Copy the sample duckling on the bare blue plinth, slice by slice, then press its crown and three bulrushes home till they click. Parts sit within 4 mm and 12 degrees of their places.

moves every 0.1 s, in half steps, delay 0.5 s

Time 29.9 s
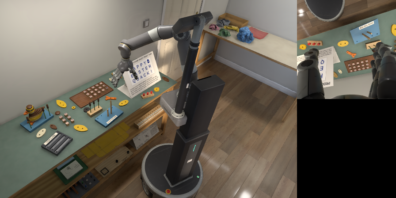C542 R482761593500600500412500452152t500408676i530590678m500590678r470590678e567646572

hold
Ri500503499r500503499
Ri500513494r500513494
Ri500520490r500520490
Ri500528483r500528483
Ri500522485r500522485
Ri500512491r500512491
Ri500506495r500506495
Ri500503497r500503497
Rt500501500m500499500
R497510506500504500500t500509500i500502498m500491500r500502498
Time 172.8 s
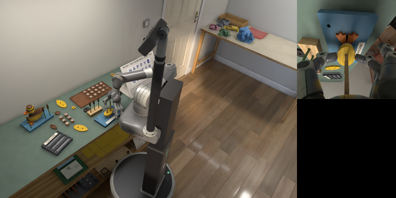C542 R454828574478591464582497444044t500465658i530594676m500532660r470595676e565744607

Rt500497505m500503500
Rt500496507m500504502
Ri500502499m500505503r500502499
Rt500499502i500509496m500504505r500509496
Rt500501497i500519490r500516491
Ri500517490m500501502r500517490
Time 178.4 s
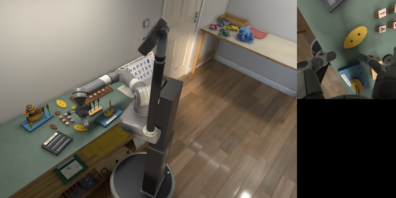C542 R412821531500600501460499591055t500460663i530624657m500538665r470624657e475760606

R497508483500526500500e490514490
R497504489500518500500e491502495
R498502493500510500500
hold
hold
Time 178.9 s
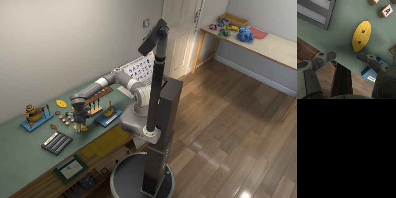C542 R410825522500600500511500599055t500460663i530624657m500538665r470624657e468760602

hold
Ri500489509
Ri500487510
Ri500487510
Ri500486509
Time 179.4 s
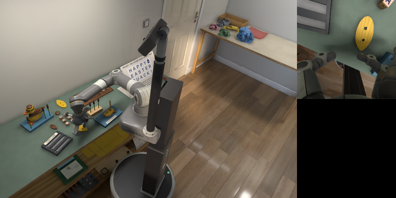C542 R410827519500600500527500596055t500460663i530624657m500538665r470624657e466762600

Ri500486508
Ri500486508
Ri500486507
hold
hold
R497508489
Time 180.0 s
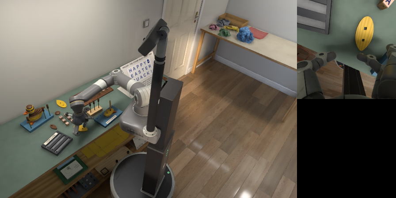C542 R410827519500600500526500596055t500460663i530610668m500538665r470624657e466762600

R497518477
R495526470e480506484
R495528468499500501500e478496485
R497524475e484500488
R497520483
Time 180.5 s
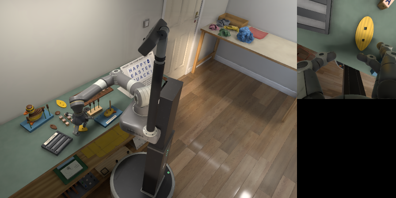C542 R410827519500600500526500596055t500460663i530592678m500538665r470624657e466762600

R500524492
R500528497
R499518499
Ri500497501
Ri500495502
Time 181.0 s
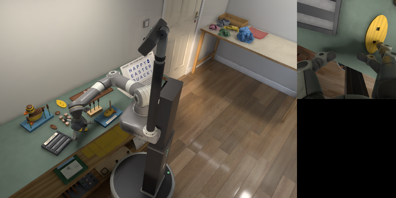C542 R408833512500600500526500596055t500460663i530591678m500538665r470624657e461763596

Ri500492504
R499506501i500490504
R481508493i500490504
R464508488i500489505
R471508489i500488505
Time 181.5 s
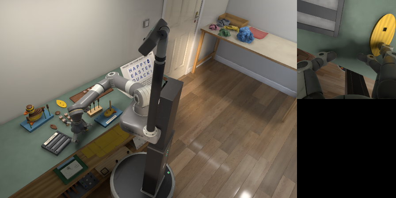C542 R408837510500600502526499596055t500460663i530593677m500538665r470624657e459764594

R489504495i500486505
R497490500i500486505
R499476499i500487505
R499466499i500491503
R500464500i500503499e503490506
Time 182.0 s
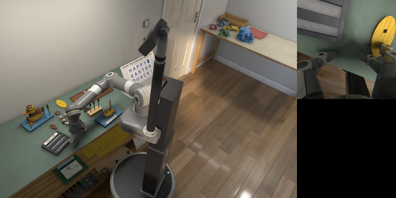C542 R404837509500600502527498596055t500460663i530594677m500538665r470624657e456764592

R501478501i500508497
Ri500509496
R500500500i500506497
hold
R499498501t500499503i500536478m500498500
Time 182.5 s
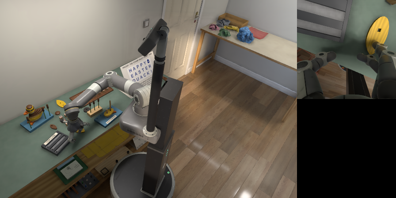C542 R403832509500600500527500596055t500460664i530580682m500538665r470624657e456761592

R495492517t500500505i500532482m500493498r500497503
R488486536503500500500t500498501i500528482m500500499r500501500
R480488553t500500501i500509493m500498499r500500501
R476494563504500498500t500500497i500503497m500504501r500501499
R475498570i500502498e522486521
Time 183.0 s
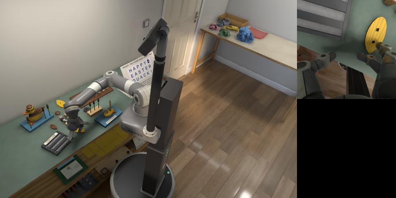C542 R403830509500600500526500596055t500460663i530591678m500538665r470624657e456761592

R476502566r500502498
R479504557i500504496m500501500
R484502546503500500500
R489502531
R492502520i500504496
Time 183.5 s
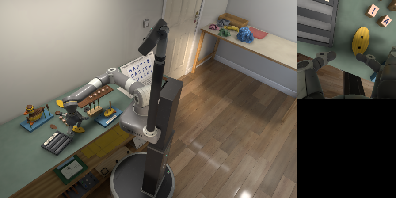C542 R398827521500600502526498596053t500460665i530622660m500536665r470623659e459756596

R496502510500500500500i500503497
R500500503
hold
hold
R503526497500506500500t500501498r500501498
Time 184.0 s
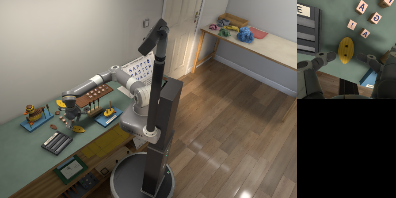C542 R394828534501600503526497596054t500460663i530622660m500538665r470623658e464754601

R503550494500512500500t500502499i500503498m500496499r500500499e503542491
R503552494t500501498i500504497m500499498r500502498
R501542499t500501500i500503498m500497499r500503497
R500530500t500503499i500498502m500495498r500501499
R500518500t500499500i500501499m500501500r500505496
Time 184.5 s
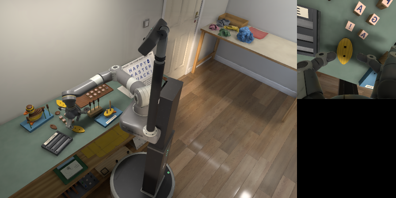C542 R393829535500600503527497596054t500460663i530621660m500538665r470623658e465754601

Rm500502500r500505496
Rt500498500m500503500
R500502500m500502500r500504497
Rm500501500
Rt500505497m500496497
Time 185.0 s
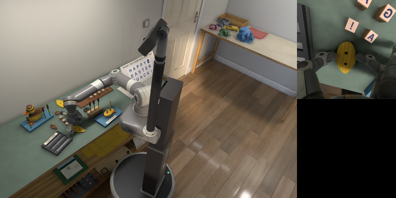C542 R394840534501600503531497595048t500463661i530623659m500534663r470619662e465762599

Rt500506497m500495497
Rt500501499
Rt500500501i500499501m500498501
Rt500501500i500495504m500496500r500496503
Rt500502500i500493506r500493506
Rt500503499i500493506m500496499r500492507
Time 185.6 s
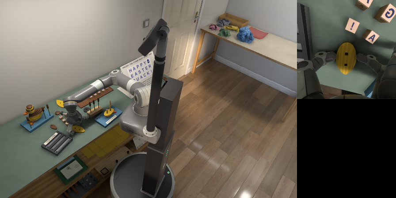C542 R394841534501600503531497595052t500462661i530625657m500536663r470624658e465762599

Ri500492506r500495504
Ri500492506r500496503
Ri500492506r500497502
Ri500492505m500497499
Ri500496502
R501494499i500502499r500501499
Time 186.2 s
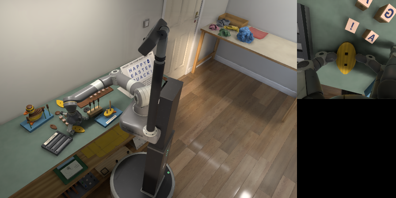C542 R394841534501600503531497595047t500463659i530619662m500534661r470616665e465762599

R501484499i500504497r500502498
R500470500t500503499i500504497m500496499
R499458501i500506495m500495498r500501499
R499440501t500504499m500494498e497472506
R500422500i500509493r500499501
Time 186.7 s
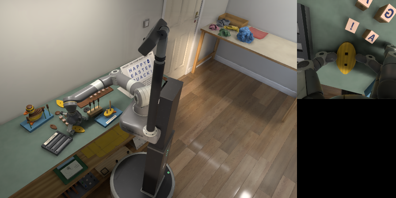C542 R394841534501600503531497595047t500463659i530607670m500533661r470612668e465762599

R503406500500498500500t500506497i500506496m500491496r500498501
R506398500500492500500t500507497i500504497e496438507
R521410495500476497500m500490496r500497502e504442510
R535430492500456497500t500508497m500489496e512444514
R544456492500444500500i500499501m500488495r500497502e519452515
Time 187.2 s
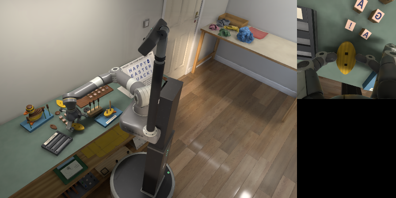C542 R394831534501600503531497595047t500464659i530611668m500533661r470613666e465757600

R546480492500440500500e523470516
R547488495499438499500t500509496i500498502m500486494r500497502e526474513
R548494493500438497500e526474513
R547492495501438499500t500510496i500498501m500485494r500496502e524474515
R544490495499438499500i500498501m500484493r500496502
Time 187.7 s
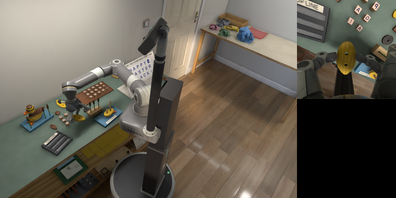C542 R398807533500600503513497599047t500464659i530616664m500534661r470610668e466741603

R544490497499438499500t500511495i500497502m500483493r500496502
R545494499499440499500i500494504m500482492e531480513
R541490500500440500500t500512495i500493504m500481492r500497502e531476511
R540490502501438499500e530478512
R540490505500438497500t500513494i500495503m500480491r500496502e533478512
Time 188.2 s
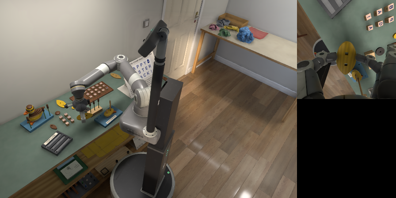C542 R411803531498600503455496589046t500464659i530614666m500534661r470606671e473733607

R537492508499440499500i500494503m500479491
R537492510500438500500t500514494i500494503m500478490r500496502
R537490510500438500500
R533490512500440497500i500495502r500497501e540480510
R532492516500440497500e541486509
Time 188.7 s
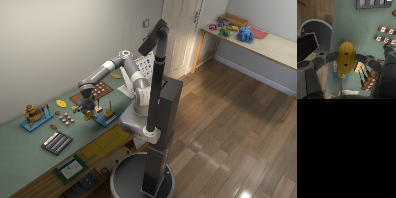C542 R423800531497600502412496548046t500464659i530606671m500534661r470601673e481726611

R530492518500438500500
R529490519500438500500
R527490523501438499500i500498501r500499501e548476504
R525492526500440500500
R523492528499440499500
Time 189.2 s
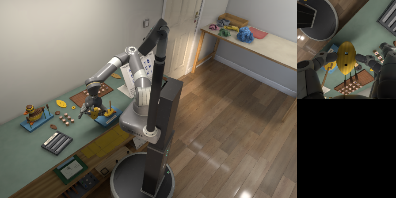C542 R433798534497600500400497491046t500464659i530599674m500534661r470597675e492718614

R522492529501438499500e548474499
R519492532501438499500e548480499
R518490534500438500500e551482496
R518490536500438500500e551478493
R518492539501438499500e546478492
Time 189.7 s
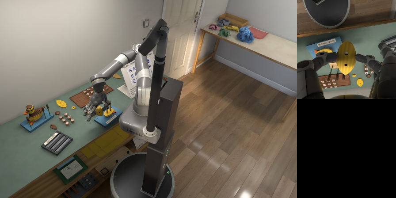C542 R441796539497600498423496436046t500464659i530595676m500534661r470595676e506712615

R515492539501438499500e544480492
R514492541500438500500e544480489
R512492542500438500500e539480488
R514494544500438500500e539482488
R512498545503438500500e536484488
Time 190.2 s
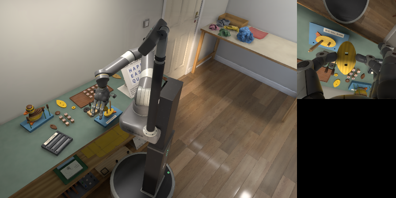C542 R446793548499600497473497404046t500464659i530595676m500534661r470594677e521706614

R511500546503440500500e531486488
R510504542500444500500
R508510538500450500500
R505514532501458499500
R503514525501468499500
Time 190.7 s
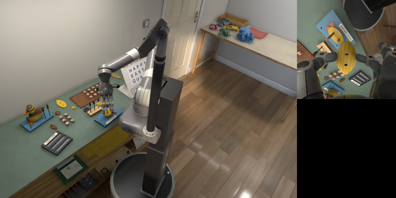C542 R450791560501600496532496405046t500464659i530595676m500534661r470594677e533701611

R503512517501478501500
R503508511501486501500e507506501
hold
R499502501500498500500
hold
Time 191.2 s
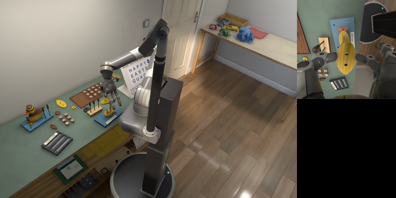C542 R453793571502600498574497433046t500464659i530595676m500534661r470594677e540698608

hold
R501504501503500500500
R500510503504500498500
R499512501504500498500
R499512501
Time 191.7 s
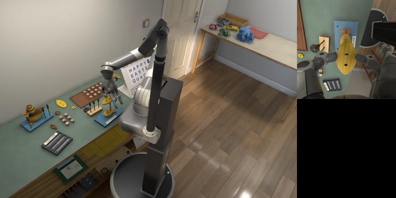C542 R453795574502600498582497443046t500464659i530595676m500534661r470594677e541699608

R500510500
R500508497
R500508497
R500508500
hold
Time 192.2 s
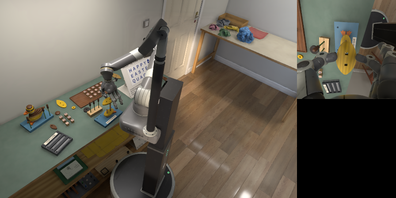C542 R453797574503600501582498443046t500464659i530595676m500534661r470594677e539699609

hold
R500500500
hold
R500502500
R500506500
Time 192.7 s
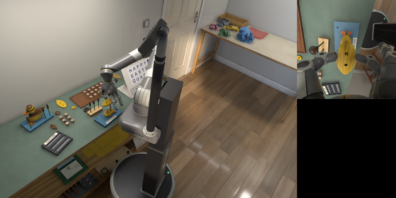C542 R453800574503600501582498443046t500464659i530595676m500534661r470594677e538699609

R500514500501500499500
R500524500
R500532500e488522510
R500536500
R500536500
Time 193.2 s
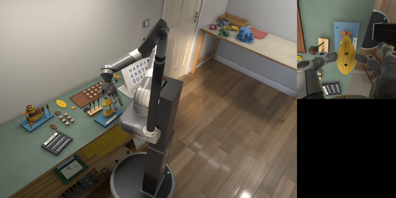C542 R453800574503600501582498443046t500464659i530595676m500534661r470594677e538700609

R500534500
R500532500
R500524500
R500514500
R500508500
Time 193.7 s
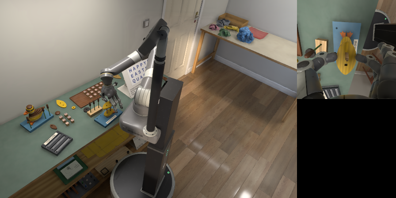C542 R453808574504600501582498443046t500464659i530595676m500534661r470594677e535703612

R500506500e500510503
R500510500
R500512500
R500508500
hold
